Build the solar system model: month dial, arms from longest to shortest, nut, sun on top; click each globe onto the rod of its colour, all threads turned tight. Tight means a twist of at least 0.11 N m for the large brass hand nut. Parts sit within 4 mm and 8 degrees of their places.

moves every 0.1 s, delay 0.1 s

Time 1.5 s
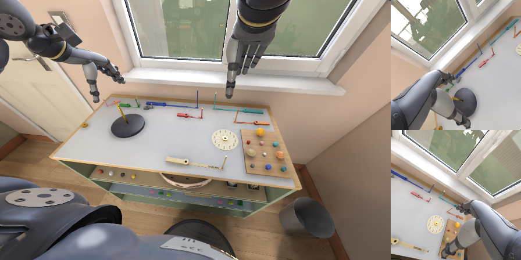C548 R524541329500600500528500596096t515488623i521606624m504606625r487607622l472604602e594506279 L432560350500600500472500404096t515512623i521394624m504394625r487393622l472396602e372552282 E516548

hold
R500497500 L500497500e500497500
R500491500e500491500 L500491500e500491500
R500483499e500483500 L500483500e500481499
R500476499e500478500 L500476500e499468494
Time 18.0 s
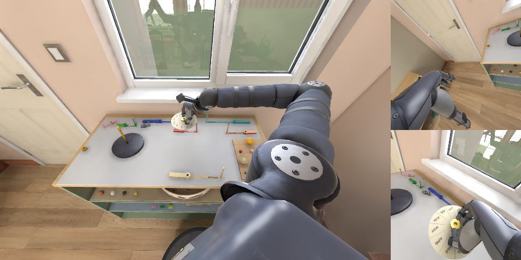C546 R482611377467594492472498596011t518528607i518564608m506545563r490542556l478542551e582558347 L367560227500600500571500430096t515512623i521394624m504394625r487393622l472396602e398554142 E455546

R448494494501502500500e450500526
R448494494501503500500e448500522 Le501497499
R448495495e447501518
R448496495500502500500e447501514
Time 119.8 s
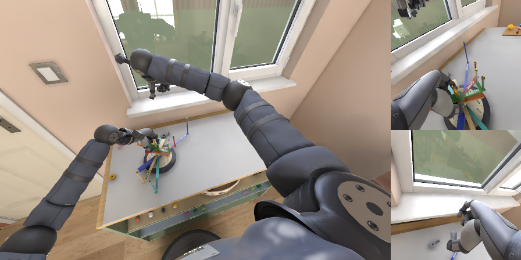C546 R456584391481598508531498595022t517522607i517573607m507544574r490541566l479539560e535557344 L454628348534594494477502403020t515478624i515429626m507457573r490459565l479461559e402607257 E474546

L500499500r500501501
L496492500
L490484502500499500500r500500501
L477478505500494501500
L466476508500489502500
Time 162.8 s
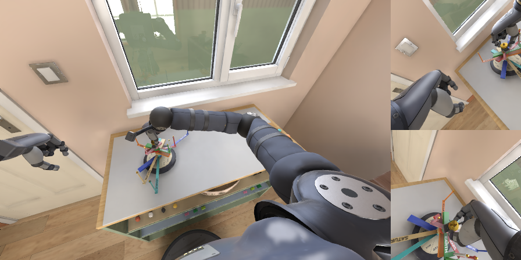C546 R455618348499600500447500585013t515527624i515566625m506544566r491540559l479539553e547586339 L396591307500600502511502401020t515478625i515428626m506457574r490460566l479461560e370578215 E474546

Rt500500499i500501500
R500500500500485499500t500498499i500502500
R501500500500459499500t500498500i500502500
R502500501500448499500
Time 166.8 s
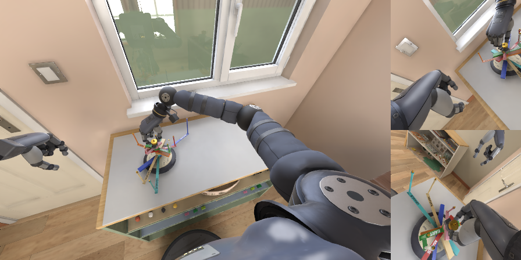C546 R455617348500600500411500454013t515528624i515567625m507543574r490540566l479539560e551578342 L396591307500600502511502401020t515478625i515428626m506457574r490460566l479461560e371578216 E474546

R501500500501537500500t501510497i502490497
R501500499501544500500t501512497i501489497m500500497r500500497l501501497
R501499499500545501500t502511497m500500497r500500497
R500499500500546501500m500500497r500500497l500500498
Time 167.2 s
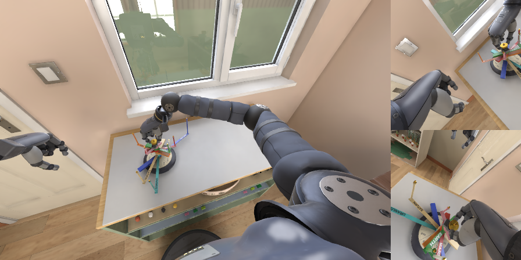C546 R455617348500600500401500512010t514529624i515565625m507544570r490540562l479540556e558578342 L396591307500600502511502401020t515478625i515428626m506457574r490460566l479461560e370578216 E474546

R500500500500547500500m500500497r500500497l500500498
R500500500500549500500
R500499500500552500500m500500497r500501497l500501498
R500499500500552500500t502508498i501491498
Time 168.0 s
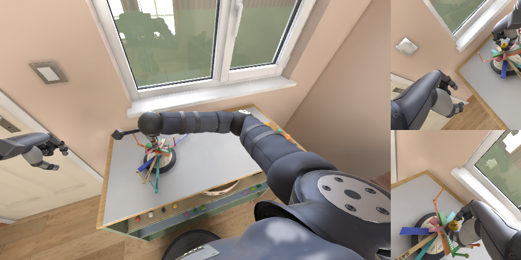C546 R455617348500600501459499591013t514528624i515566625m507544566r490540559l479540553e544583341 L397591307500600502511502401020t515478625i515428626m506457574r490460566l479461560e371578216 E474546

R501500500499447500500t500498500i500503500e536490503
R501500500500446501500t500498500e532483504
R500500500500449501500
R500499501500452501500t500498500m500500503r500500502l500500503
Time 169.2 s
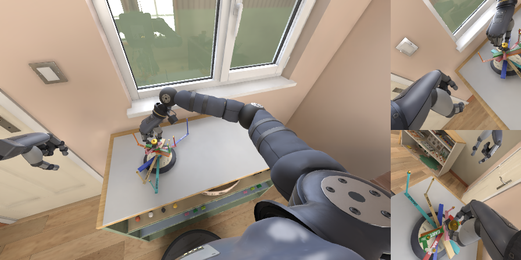C546 R455617348500600500406500465011t515529624i515565625m506544572r490541564l479540558e552577343 L396591307500600502511502401020t515478625i515428626m506457574r490460566l479461560e371578216 E474546

R501500499500546500500t502510498m500500497r500500497e514510496
R500500500500546500500m500500497l501500498
R500500500500548500500m500500497r500501497l500500498
R500500500501550500500
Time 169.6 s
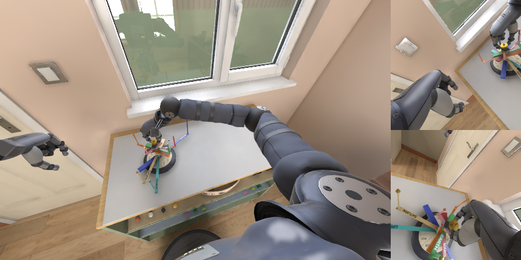C546 R455618348500600500405500532010t514529624i515566625m506544568r490540560l479540555e558579342 L396591307500600502511502401020t515478625i515428626m506457574r490460566l479461560e370578216 E474546

R500500500500553500500t502509498m500500497r500501497l500500498
R500500500500555500500t501508498i501491498
R500500500501542500500t500504499i500496499m500500499r500500499
R500500500501521500500t499500500i500501500m500500502r500500501l500500501
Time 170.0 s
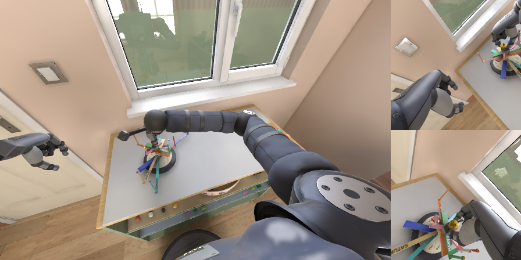C546 R455618348499600500458499591011t514529624i515565625m506544565r490541558l479540553e545584340 L396591307500600502511502401020t515478625i515428626m506457574r490460566l479461560e371578216 E474546

R500500500500491499500t500499500i500502500
R501500500499463499500t501498500i500503500
R501500501500448500500t501498500i500503500
R501500501500445500500e533486504
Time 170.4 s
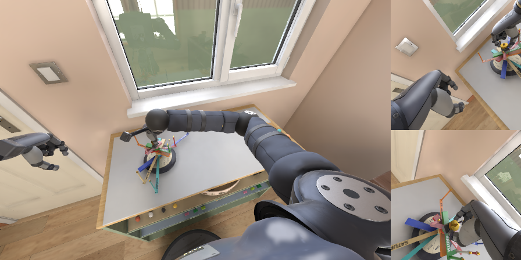C546 R455618348500600500426500567015t514526624i515569625m506544567r490541559l478540554e553583341 L396591307500600502511502401020t515478625i515428626m506457574r490460566l479461560e370578216 E474546

R500499500500448500500t500499500e522480505
R499498500500452501500t500498500m500500503r500500502l500500502
R499499500499454501500t501504500i500496500m500500507r500499507l501499506
R500499501499455501500r500499507
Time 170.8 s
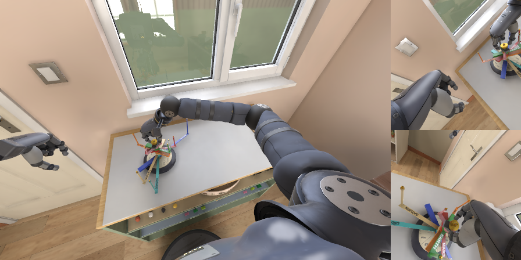C546 R455618348501600501400501509017t514525624i515570625m506543569r490541560l478540555e558577342 L396591307500600502511502401020t515478625i515428626m506457574r490460566l479461560e370578216 E474546

R500499501499455501500i500496500
R500499500500465501500t500501500i500499500
R499499499500481500500t500503499i501494499m500500499r500500499l500501499
R500500499500504500500t500508498i501491498m500500497r500500497l500500497
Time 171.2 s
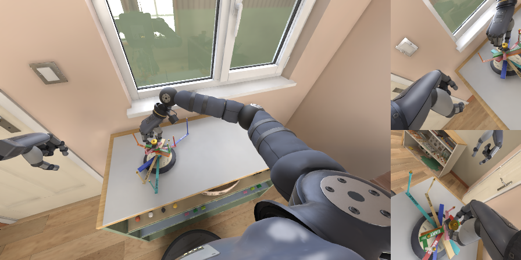C546 R455618348500600500412500453012t515528624i515567625m506544574r490540566l479539560e551577342 L396591307500600502511502401020t515478625i515428626m506457574r490460566l479461560e371578216 E474546

R500500500500528500500t500510497i501490497l501500497
R501500500500541500500t501513497i501491497m500500497r500500497l501500497
R501500500501544500500m500500497r500500497l501501497e516500499
R500500500500545500500t502511498i501490498m500500497
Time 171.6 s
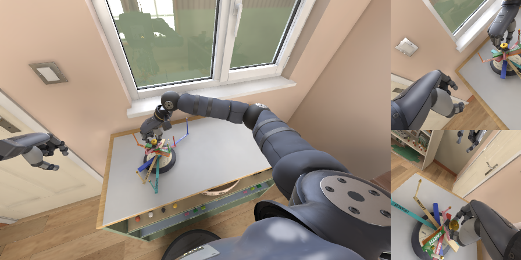C546 R455618348500600500400500494010t514530624i516566625m506544570r490540562l479539556e556577342 L396591307500600502511502401020t515478625i515428626m506457574r490460566l479461560e370578216 E474546

R500500500500546501500m500500497r500500497l500500498
R500500500500548501500m500500497l500500498
R500500500500550500500t502510497i501489497m500500497r500501497l500500498
R499500501500553500500
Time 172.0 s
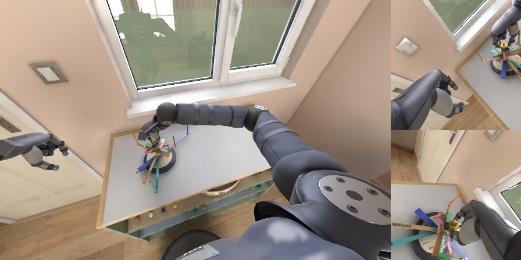C546 R455618348500600500419500559010t515530624i516566625m506544566r490540559l479540553e556579342 L396591307500600502511502401020t515478625i515428626m506457574r490460566l479461560e370578216 E474546

R499500501500547500500t501506498i501493498r500500499
R500499501500529500500t500501500i500499500m500500501r500499501l500500501
R500500501500504500500t500499500i500502500
R500500500500474499500t500499500i500504500r500500501
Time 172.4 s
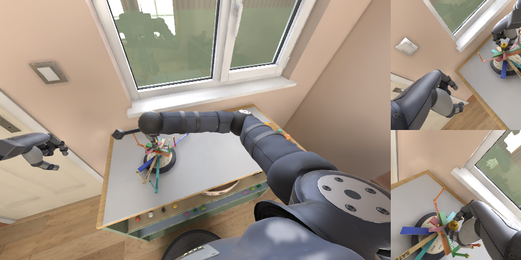C546 R455617348500600500461500592012t514528624i516566625m506544566r491540558l479540553e544583341 L397591307500600502511502401020t515478625i515428626m506457574r490460566l479461560e371578216 E474546

R501500500500453499500t500498500i500505500m500500501e534490504
R501500501500446500500t500498500
R501500501500447501500t500498500i500501500e528482504
R500499500500450501500t500497500m500500503r500500502l500500502
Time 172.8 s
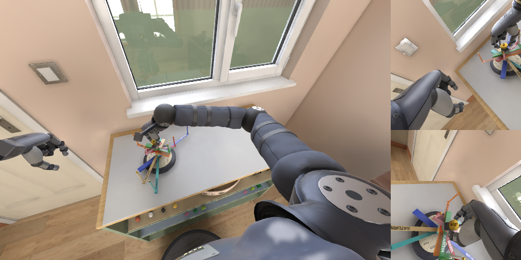C546 R455618348501600500413501549017t514526624i516571625m506544567r491540559l479540553e554580342 L396591307500600502511502401020t515478625i515428626m506457574r490460566l479461560e370578216 E474546

R499498500499453501500t501502500m500500508r499500507l500499506
R499499500499455501500t501505500i500496500
R500499501499455501500
R500499501500460501500t500501500i499496500
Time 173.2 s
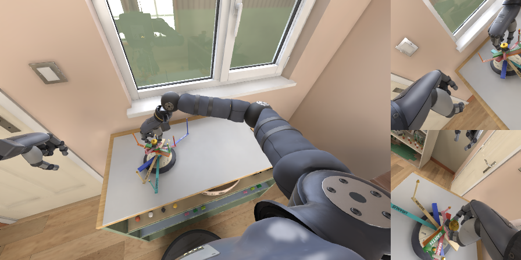C546 R455618348501600500402501482014t515527624i516569625m506543574r490540565l478539559e557575343 L396591307500600502511502401020t515478625i515428626m506457574r490460566l479461560e370578216 E474546

R499499500500474501500t500501500i500499500
R500500499500494500500t500505499i500495499m500500499r500500499l501500499
R500500500500519500500t501510498i501492498m500500497r500500497l501501497
R501500500500537500500t501512497i501490497
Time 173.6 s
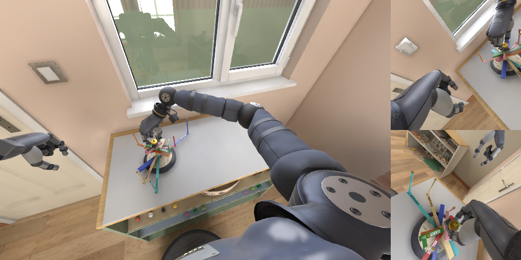C546 R455617348500600500409500458012t515528625i515566625m507544574r490540565l479539559e552576343 L396591307500600502511502401020t515478625i515428626m506457574r490460566l479461560e371578216 E474546

R501500499500544500500m500500497r500500497l501500497e518503498
R500500499500546500500t502511497i502489497m500500497r500500497l501500498e510514495
R499500500500547500500m500500497l500500498
R500500500501549500500i501489497m500500497r500500497l500500498
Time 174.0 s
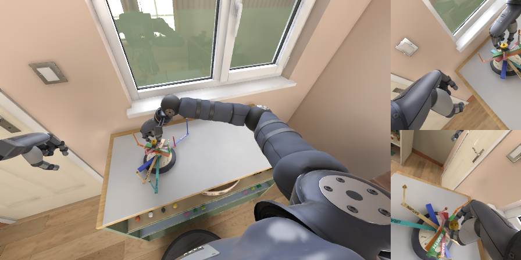C546 R455618348500600499405501530010t514530624i516566625m507544569r490540561l479539555e558580341 L396591307500600502511502401020t515478625i515428626m506457574r490460566l479461560e370578216 E474546

R500500500501551500500
R499500500501554500500m500500497r500501497l500501498
R499499500501550500500
R500499500501531500500m500500497r500501498l500501498
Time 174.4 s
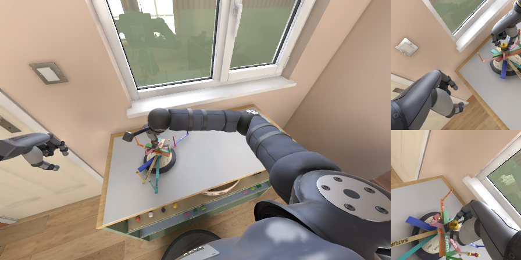C546 R455618348500600500444500583010t515529624i515566625m507544566r490540558l478540553e550583341 L396591307500600502511502401020t515478625i515428626m506457574r490460566l479461560e370578216 E474546

hold
hold
R500499501500501500500i501491498m500501499r500501499l500501499
R500499501500503500500t501505499i501496499
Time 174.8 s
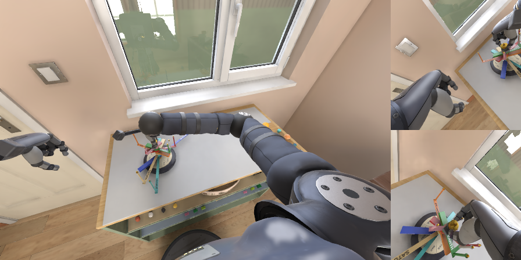C546 R455618348499600500460499592011t515529624i515565625m507544564r490541557l478541551e543585340 L396591307500600502511502401020t515478625i515428626m506457574r490460566l479461560e370578216 E474546

R500499501500500499500t499500500i500501500m500500501r500500501l500500501
R500500501500480499500t500499500i500502500m500499501r500499501l500499501e516493504
R500500501500458500500t500498500i500503500
R502500500500448500500t500498500i500503500
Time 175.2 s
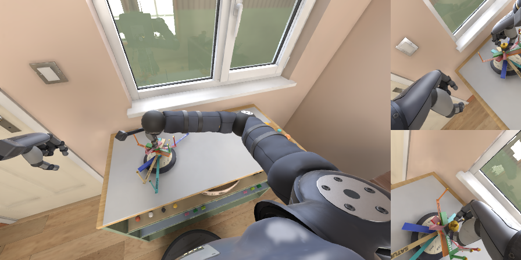C546 R455618348500600500444500583014t515527625i515567625m507544565r490541557l478541552e546583341 L397591307500600502511502401020t515478625i515428626m506457574r490460566l479461560e371578216 E474546

R502500500500447500500i500501500e530486503
R500500501500450501500
R499499501499453501500t500499500
R499500500499455500500t500498499i500501500m500500504r500500503l500500503
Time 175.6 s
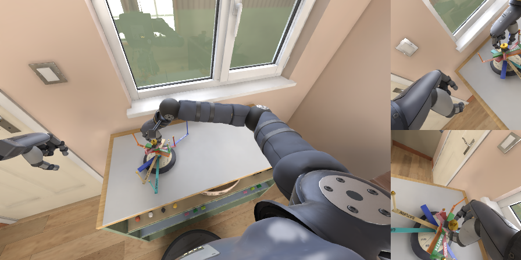C546 R455618348500600501402500522016t514525625i515568625m507544565r490541558l478540552e558578342 L396591307500600502511502401020t515478625i515428626m506457574r490460566l479461560e370578216 E474546

R500500500500456500500m500500506r500499504l501499503
R501500500500455501500t501505500i500498501m499500509r500500508l501499507
R500499500500451500500t501504500
R499500499500449500500i500496500
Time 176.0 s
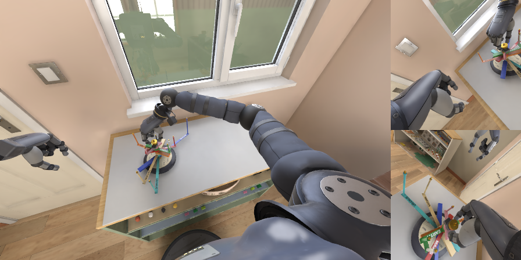C546 R455618348500600500410500456015t515526624i515569626m506543572r490540564l478539557e553578342 L396591307500600502511502401020t515478625i515428626m506457574r490460566l479461560e370578216 E474546

R499499499500463501500
Rt500504499i501493498m500500499r500500499l500500499
R501500500500516500500t500510498i501490498m500500497r500500497l501500497e515498502
R502500500500541499500t500512497i501489497
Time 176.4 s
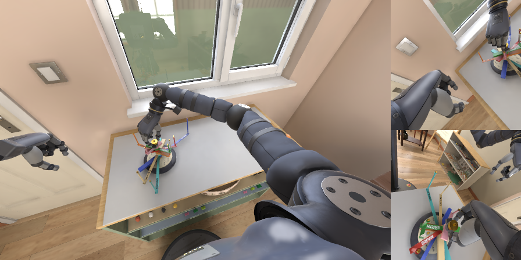C546 R455618348500600500434500425013t515527624i515566625m506543574r490540565l478539559e541577342 L397591307500600502511502401020t515478625i515428626m506457574r490460566l479461560e371578216 E474546

R502500500500549500500t501512497m500500497r500500497l501501497
R501500500500548501500t503511497i501489497m500500497r500500497
R500500500500546501500m500500497l500500498
R500500500500545501500t503510498m500500497r500500497l500500498e514500499
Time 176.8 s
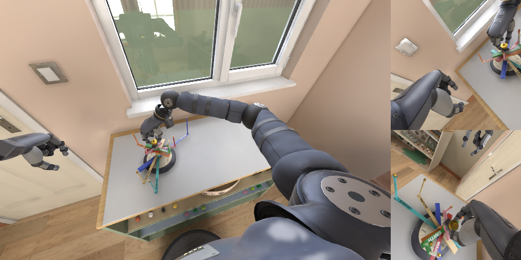C546 R455618348500600500401500485010t514529624i515566625m506543569r490540561l479540555e555577343 L396591307500600502511502401020t515478625i515428626m506457574r490460566l479461560e370578216 E474546

R500500500500545500500
R500500500500547500500m500500497r500501497l500501498
R499500500500550500500
R499500500500553500500m500500497r500501498l500501498
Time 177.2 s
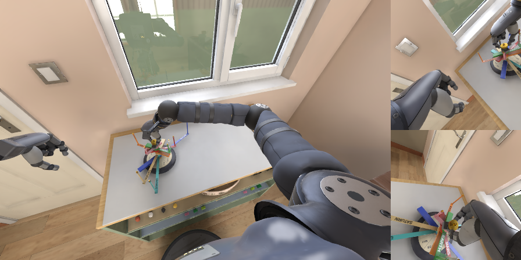C546 R455618348500600500414500551011t515529624i515566625m506543566r490541558l479541553e557577342 L396591307500600502511502401020t515478625i515428626m506457574r490460566l479461560e370578216 E474546

R499500500501554500500t502510498i502491498
R499500500501541500500t501505499i501496499m500501500
R499500500500521500500t501500500i500501500m500500502r500500501l500499501
R500500501500491500500t500499500i499502500
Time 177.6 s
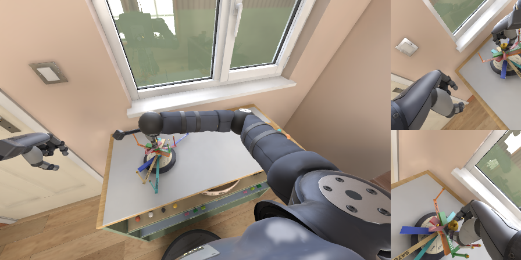C546 R455618348500600500463499593012t514528624i516565625m506544564r491541557l478541552e544581341 L396591307500600502511502401020t515478625i515428626m506457574r490460566l479461560e371578216 E474546

R501500501500463499500t501497500i500503500l500500501
R502500501500449499500i500503500e538489504
R501500500500446500500
R500499500499448501500t500499500m500500501r500500501l500500501e524483503
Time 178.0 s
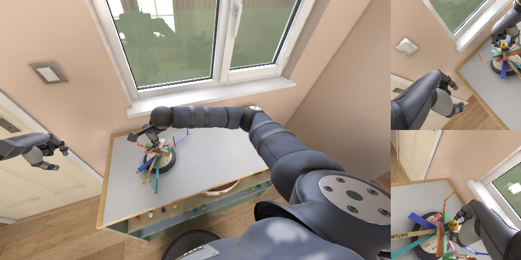C546 R455618348501600501415501553016t515525624i515569625m506543566r491541558l478541553e555578342 L396591307500600502511502401020t515478625i515428626m506457574r490460566l479461560e370578216 E474546

R499499500499452501500t500499500i500501500m500500504r500499504
R499498501500455501500m500500506r500499504l501498503
R500500501500456501500t500499500m500500503r500499504l501498503
R500499501499456501500t500499500m500500502r499500504l501499503
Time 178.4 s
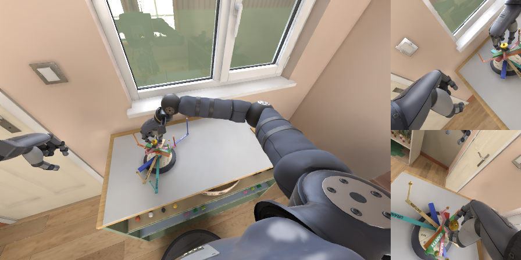C546 R455618348501600501400501496018t515524624i515570625m506543571r491540562l479540555e558575343 L396591307500600502511502401020t515478625i515428626m506457574r490460566l479461560e370578216 E474546

R500500500499454500500t500505500i500495500m500500503r499500504l500500504
R499500500500450500500
R499499500500456501500t500505500i500495500r500500501
R500499500500474501500t500501499i500497499
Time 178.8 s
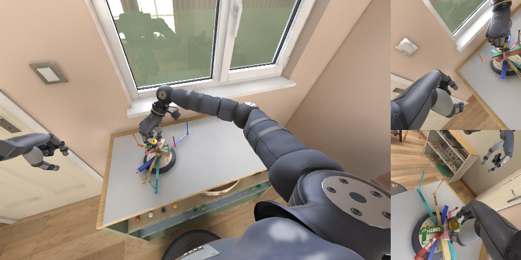C546 R455618348500600500431500428013t515527625i515568626m506543574r490540566l479539559e543576342 L396591307500600502511502401020t515478625i515428626m506457574r490460566l479461560e371578215 E474546

R501500500501500500500t501506498i501494498m500501499r500500498l500500499
R501500500501529499500t501510497i501490497m500500497r500500497l501500497e527499502
R502500500500547500500r500500497
R501499500500549501500t501510498m500500497r500500497l501501497
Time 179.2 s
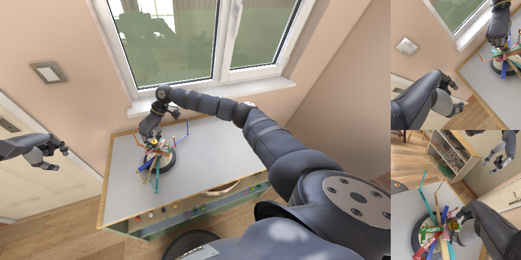C546 R455618348501600500412501452011t515529624i515567625m506543571r490540564l479539557e550575343 L396591307500600502511502401020t515478625i515428626m506457574r490460566l479461560e370578216 E474546

R501499500500546501500i502490498m500500497r500500497
R500499499500545501500t502509498m500500497r500500497l500500498e517507497
R500499499500545501500m500500497r500500497l500500498e508513496
R500499500500547500500
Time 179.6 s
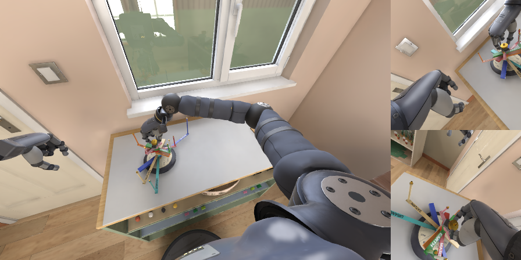C546 R455618348500600500400500509011t514529624i516567625m506543568r490540561l479540555e558576342 L396591307500600502511502401020t515478625i515428626m506457574r490460566l479461560e370578216 E474546

R500499500500549500500m500500497r500501497l500501498
R499500499501551500500
R499500499501553500500
R499499500501549500500t501506498i500494498l500500499
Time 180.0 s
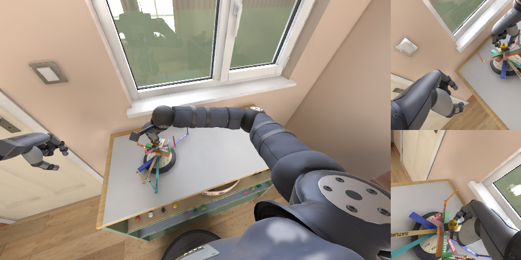C546 R455618348500600500440500580011t515529624i516566625m506543565r490541558l478541552e549581341 L396591307500600502511502401020t515478625i515428626m506457574r490460566l479461560e370578216 E474546

R499499500500532500500t500502500i500499500m500500501r500500501l500500501
R499500500500507500500t501500500i500502500
R500500500500476499500t501499500i500503500l500500501
R501500500500454499500t501499500i500504500e536489505
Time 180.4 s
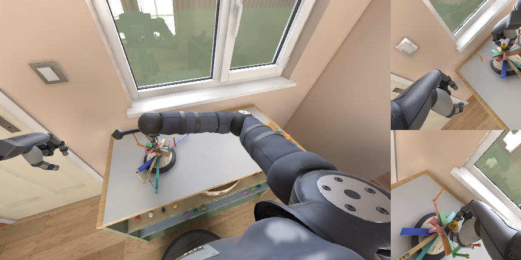C546 R455618348499600500458500591014t514527624i516567625m506543566r490541558l478541553e544583340 L397591307500600502511502401020t515478625i515428626m506457574r490460566l479461560e371578216 E474546

R501500501500446500500i500502500
R501500500500447500500t500499500e528485503
R500499500500450501500t500498500m500500502r500499502l500500501
R500499500500453501500m500500504r500499504l501499503
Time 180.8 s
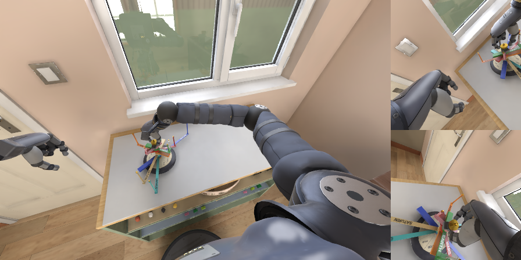C546 R455618348501600500407501536016t514526624i516570625m506543566r490541559l478541553e556578342 L396591307500600502511502401020t515478625i515428626m506457574r490460566l479461560e370578216 E474546

R500499501500454501500i499500500m500500506r500500504
R499499501500455500500m500500505r500501503l501499503
R499500500499455500500t500505500i499496500m500500505r500500504l500499504
R500500500500451500500t501505500
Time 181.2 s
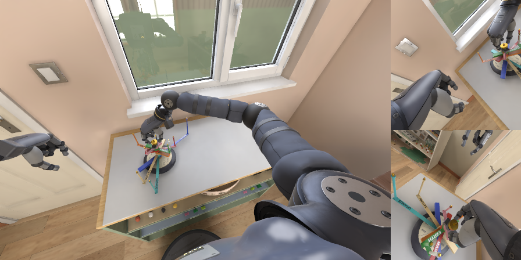C546 R455618348500600500407501462016t514525624i515569625m507543573r490540564l479539557e552577343 L396591307500600502511502401020t515478625i515428626m506457574r490460566l479461560e370578215 E474546

R500500499500451500500i500495500l500500502
R500499499500466500500i501497499m500501500
R500499500500488500500t500505498i501494498m500501498r500501498l501500499
R501500501500518500500t500510497i502491498m500500497r500500497l501500497e517499502
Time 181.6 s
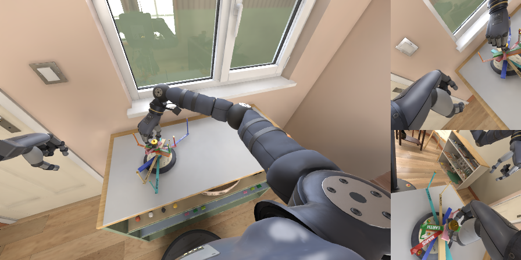C546 R455618348500600500436500423012t516528625i515567625m507543574r490540566l479539559e542576342 L397591307500600502511502401020t515478625i515428626m506457574r490460566l479461560e371578216 E474546

R501500500501542500500t500510497i501491498m500500497
R501499500501550501500t500510498i501491498m500500497r500500497l501500497
R501500500500548501500m500500497r500500497
R500500500500545501500t502509498m500500497r500500497l500500498
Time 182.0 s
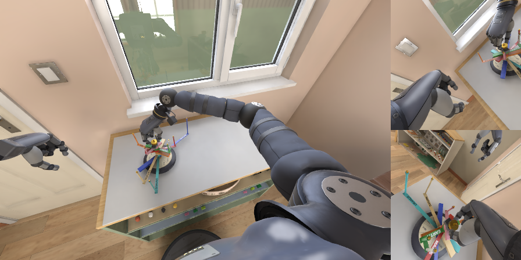C546 R455618348500600501405501470010t514530624i516566625m507544570r490540562l479539556e552576343 L396591307500600502511502401020t515478625i515428626m506457574r490460566l479461560e370578216 E474546

R500500500500544501500m500500497r500500497l500500498e512500499
R500500500500544501500m500500497l500500498
R500500500500545500500m500500497r500501497l500501498
R499500500500547500500
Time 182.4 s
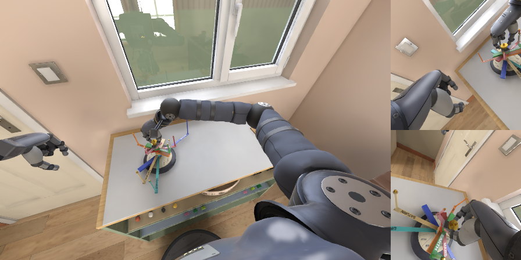C546 R455618348500600500406500535010t515530624i516566625m507544566r491540559l479539553e558576343 L396591307500600502511502401020t515478625i515428626m506457574r490460566l479461560e370578216 E474546

R499500500500551500500m500500497l500501498
R499499501500554500500m500501498r499501499l500501499
R500499501500542500500
R500499501501520500500
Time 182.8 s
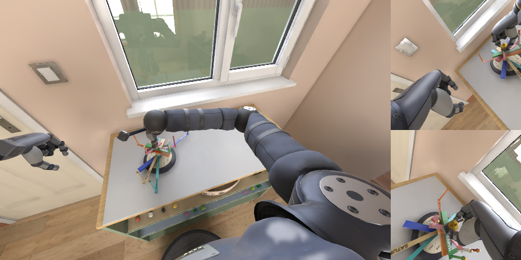C546 R455618348500600500459500591011t515529624i516565625m507545563r490541557l478541552e545581341 L396591307500600502511502401020t515478625i515428626m506457574r490460566l479461560e371578216 E474546

Rt503511497r500502499l500501499
hold
hold
R499500500500501500500t500505499i500497499r500499500
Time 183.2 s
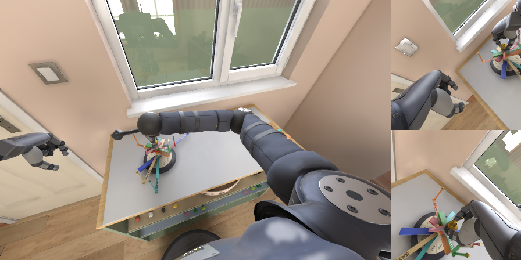C546 R455618348500600501463499593011t516529624i516565625m507545563r490543556l478542551e543581341 L396591307500600502511502401020t515478625i515428626m506457574r490460566l479461560e370578216 E474546

R499500500500503500500t499500500i500501500l500499501
R500500501499491500500t499498500i500502500
R500501501499471500500t500497500i500503500e525492504
R501501500500457500500i500503500
